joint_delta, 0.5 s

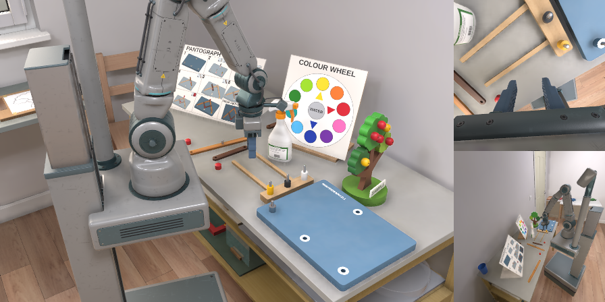R joints 6 9 20 144 -7 28 32, 342 66 127, 0 0 -100, -21 -98 0, 40. Torso joints 447. Camera 1 -1087 852, 19 83 -52, 97 -25 -4

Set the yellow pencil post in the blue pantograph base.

R560604427474439424447500
